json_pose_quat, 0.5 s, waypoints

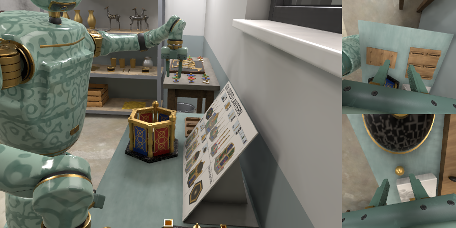R 501 -572 64, 2 -12 -99, 98 19 0, 46. L 471 341 222, 0 0 -100, 100 8 0, 41. Base. Camera 709 -824 516, -19 91 -38, 98 22 3
{"right": {"position": [0.501, -0.572, 0.064], "rotation": [0.044, 0.635, 0.770, -0.039], "gripper": 0.046}, "left": {"position": [0.471, 0.341, 0.222], "rotation": [0.000, 0.679, 0.734, 0.000], "gripper": 0.041}, "base": [0.000, 0.000, 0.000]}

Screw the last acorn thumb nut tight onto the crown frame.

{"right": {"position": [0.503, -0.571, 0.045], "rotation": [0.047, 0.631, 0.773, -0.036]}, "left": {"position": [0.471, 0.341, 0.221]}}
